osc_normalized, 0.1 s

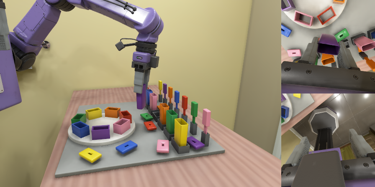R 335 -130 1177, 0 0 -100, 0 -100 0, 94. L 560 210 1027, -13 3 -99, 22 98 1, 45. Base. Camera 646 -385 1174, -14 95 -27, 99 14 -1

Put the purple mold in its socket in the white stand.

[0.000, 0.000, 0.000, 0.000, 0.000, 0.000, -1.00, -0.069, -0.076, -0.001, -0.005, 0.007, -0.166, 0.18, 0.000, 0.000, 0.000]
